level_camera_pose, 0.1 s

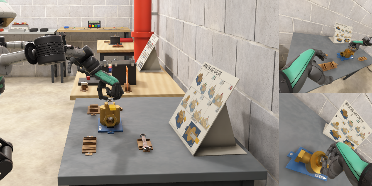R -119 428 1875, 0 100 -1, 100 0 -3, 10, tips 17 29 107, 18 65 108, 6 43 73, -10 41 63, -21 39 57. L -298 362 2244, 0 59 -80, -100 -1 -1, 67, tips 15 -6 124, 23 -87 125, 6 -88 125, -10 -41 66, -21 -39 59. Base. Camera 534, 0 20 98, 100 0 0
R470607719500600499600500497010t500500500i500500500m500500500r500500500l500500500 L426590811500559420400499499067t500500500i500500500m500500500r500500500l500500500 B500500500

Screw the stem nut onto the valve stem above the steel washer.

R471607719500600500591500542009m500500501r500500501l500500501 Lr500500499l500500499
